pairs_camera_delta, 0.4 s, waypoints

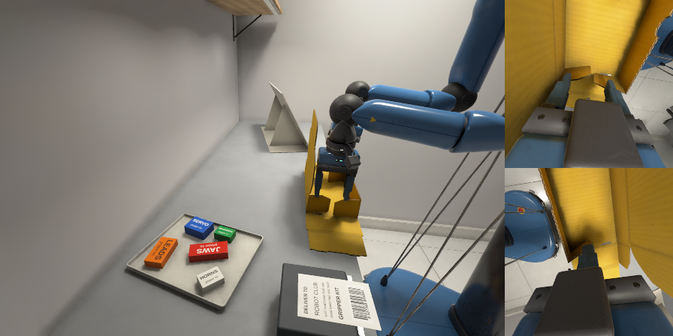R 283 -28 825, -24 95 21, -96 -26 9, 0. L 215 68 662, -1 90 43, 98 9 -16, 65. Base. Camera 423, 0 -90 -44

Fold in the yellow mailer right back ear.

R: position x=-29 y=-36 z=+77 rotation rx=-18.4 ry=-4.4 rz=+5.1 | L: position x=+2 y=+13 z=+5 rotation rx=+0.1 ry=+0.5 rz=-1.2 grip=+1 | base forward=+0 left=+0 turn_left=+0.0
